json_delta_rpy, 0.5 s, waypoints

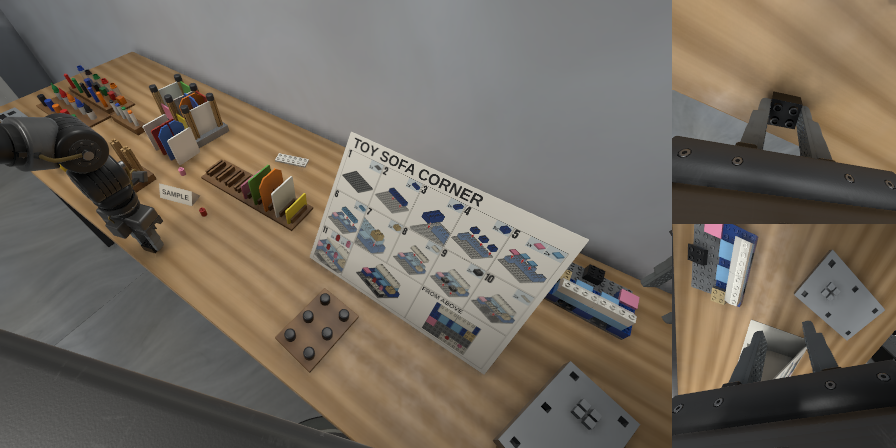R 419 -359 242, 0 0 -100, -97 -22 0, 42. L 430 553 20, 0 0 -100, -6 -100 0, 31. Base. Head 15 52. Camera 123 19 645, 60 16 -79, 26 -97 0

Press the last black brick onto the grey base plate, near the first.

{"right": {"position": {"x": 0.4, "y": 0.2, "z": -0.2}, "rotation": {"roll": 0.0, "pitch": 0.1, "yaw": -0.5}}, "left": {"position": {"x": -3.8, "y": -18.7, "z": 35.8}, "rotation": {"roll": 0.0, "pitch": -0.2, "yaw": -0.5}, "grip": 0.00}}
